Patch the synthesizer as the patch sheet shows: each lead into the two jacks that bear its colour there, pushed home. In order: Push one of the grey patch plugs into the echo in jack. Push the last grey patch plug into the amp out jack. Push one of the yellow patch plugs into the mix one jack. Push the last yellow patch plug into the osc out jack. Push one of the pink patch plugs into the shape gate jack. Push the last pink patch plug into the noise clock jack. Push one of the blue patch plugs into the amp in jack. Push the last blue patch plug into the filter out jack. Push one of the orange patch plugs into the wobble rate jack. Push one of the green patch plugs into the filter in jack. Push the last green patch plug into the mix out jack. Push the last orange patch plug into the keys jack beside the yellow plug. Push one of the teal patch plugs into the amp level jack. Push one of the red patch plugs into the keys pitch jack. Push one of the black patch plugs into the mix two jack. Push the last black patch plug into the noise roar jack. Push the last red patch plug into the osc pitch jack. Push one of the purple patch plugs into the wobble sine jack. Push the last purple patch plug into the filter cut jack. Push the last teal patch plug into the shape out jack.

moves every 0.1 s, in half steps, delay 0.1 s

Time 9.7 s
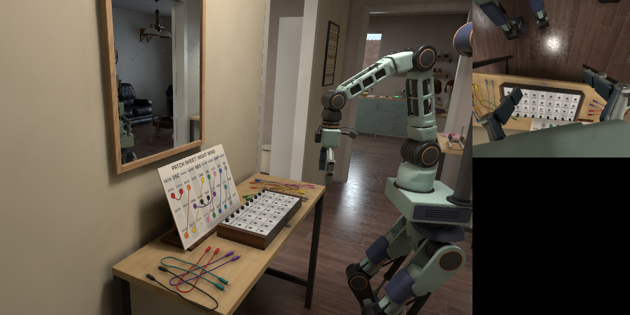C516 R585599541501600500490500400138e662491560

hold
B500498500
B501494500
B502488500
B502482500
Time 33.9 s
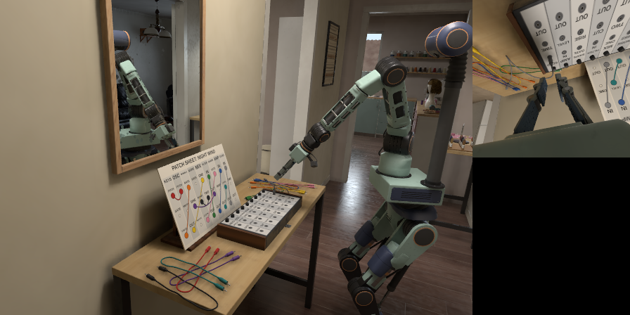C516 R556623619449582527453500411024e648498585

R510476523495480490500
R510478525495482490500e519480589
R508480531497484490500e517488568
R506484530497482490500e512494558
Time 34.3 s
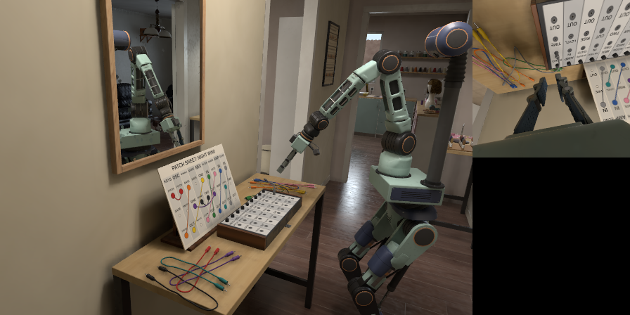C516 R559617625452586517466500406024e653493605

R504484534498482489500e510496551
R502484544497476486500e503500548
R501484554496470481500
R499488559496468481500
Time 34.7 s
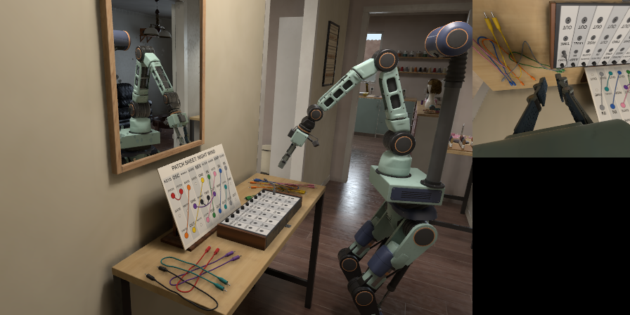C516 R559614633459591508482500402024e653493615

R495490562498466482500
R492494561501466481500
R488498564502466479500
R487502561503468480500
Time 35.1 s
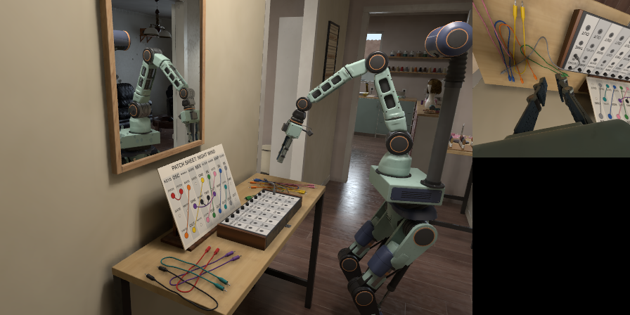C516 R558611646472596498507500400024e646497625

R485504561505468481500
R482506557505468482500
R480508557506468483500
R479510556509468482500
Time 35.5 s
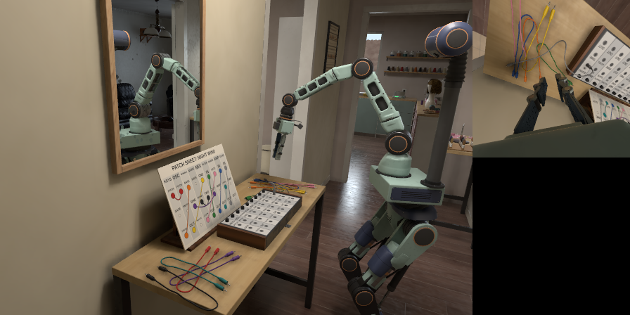C516 R554612659487599495532500405024e635506634

R477512553509470482500
R474516550511470483500
R474518550512468485500
R472520549512466485500
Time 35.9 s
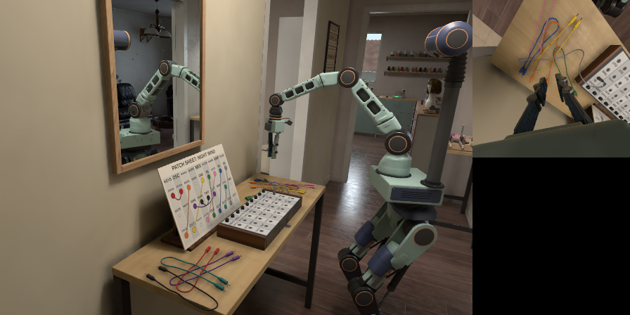C516 R549615670501600500553500415024e624517639

R473520548512468485500
R470524544514468486500
R469526542516468487500
R471528536515472489500
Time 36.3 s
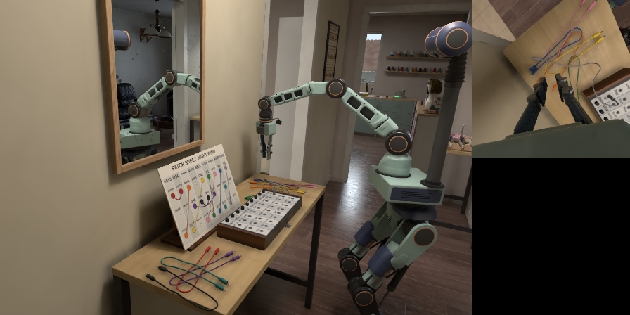C516 R543620681511599511573500431024e613531641

R475530531512474492500
R483528523508482495500
R491524514505490498500
R496512505
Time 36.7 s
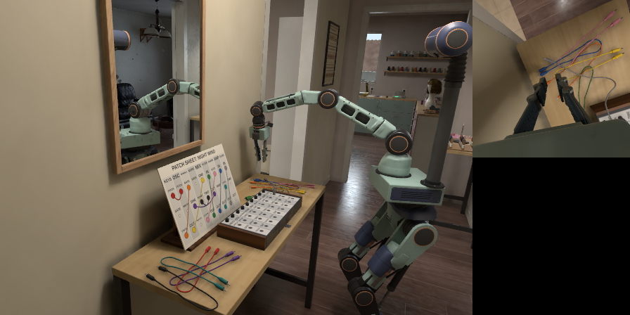C516 R538626687514597520583499444024e608539641

R497504501502498501500
hold
hold
R505500498503496499500
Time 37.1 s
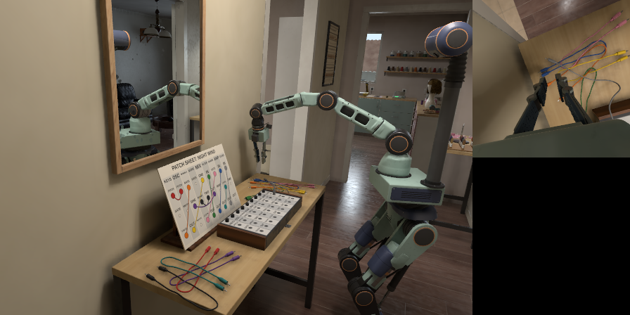C516 R538627687514597521584500445024e608539641

R508502497505490498500
R514502492508480497500
R518504492510472495500
R523506492511468494500
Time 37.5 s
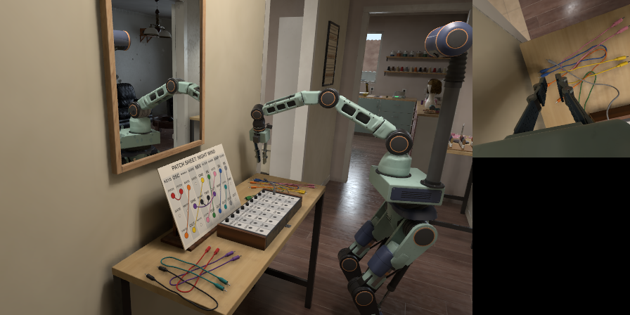C516 R540627686513595527589501455024e610533638

R523508492513466494500
R523512492514464497500
R522512493514464497500
R522514493514466497500
